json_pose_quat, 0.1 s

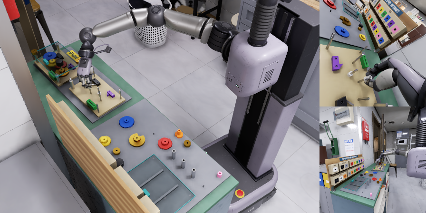R 571 -387 76, 2 6 -100, 69 72 6, 4, tips 12 29 104, 20 45 106, 5 48 105, -8 36 48. Base. Camera 845 648 1054, -35 -58 -74, -85 52 0
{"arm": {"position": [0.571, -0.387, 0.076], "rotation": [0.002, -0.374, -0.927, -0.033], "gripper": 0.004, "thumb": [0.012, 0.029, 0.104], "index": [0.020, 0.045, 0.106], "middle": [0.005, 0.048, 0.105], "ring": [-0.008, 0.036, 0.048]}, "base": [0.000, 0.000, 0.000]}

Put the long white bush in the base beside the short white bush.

{"arm": {"position": [0.571, -0.387, 0.055], "rotation": [0.001, -0.374, -0.927, -0.032], "gripper": 0.000, "thumb": [0.014, 0.038, 0.101], "index": [0.018, 0.040, 0.104], "middle": [0.005, 0.043, 0.103], "ring": [-0.008, 0.035, 0.048]}}
